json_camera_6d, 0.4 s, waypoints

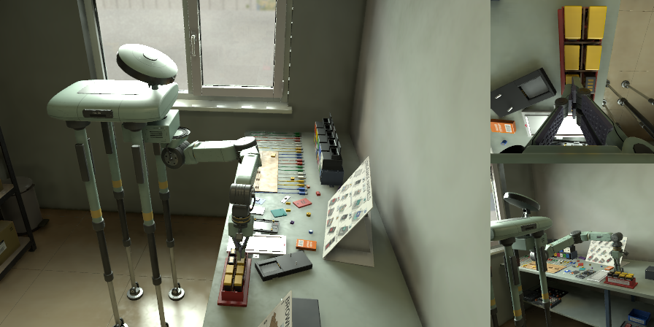R -15 320 1414, 0 89 46, -100 -4 7, 0. Base. Camera 1809, 0 -89 -46
{"arm": {"position": [-0.015, 0.320, 1.414], "rotation": [-0.076, 0.457, -0.886, -0.997, -0.038, 0.066], "gripper": 0.000}, "base": [0.000, 0.000, 0.000]}

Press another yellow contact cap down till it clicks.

{"arm": {"position": [-0.015, 0.328, 1.419], "rotation": [-0.076, 0.457, -0.886, -0.997, -0.039, 0.066], "gripper": 0.000}, "base": [0.000, 0.000, 0.000]}
